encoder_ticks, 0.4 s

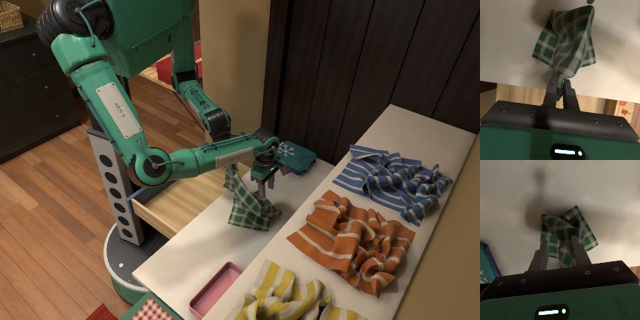R joints 39 15 -68 79 36 -81 72, 557 -31 927, 10 1 -99, -24 -97 -3, 40. L joints -4 4 -42 104 -11 -80 27, 410 7 926, 36 -6 -93, -25 -97 -4, 11. Torso joints 925. Base. Camera 810 -865 1812, -30 69 -66, 91 42 3
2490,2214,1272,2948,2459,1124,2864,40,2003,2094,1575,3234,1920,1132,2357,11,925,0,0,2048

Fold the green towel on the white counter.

2491,2279,1294,3034,2484,1091,2847,40,2004,2093,1575,3234,1921,1132,2357,7,925,0,0,2048
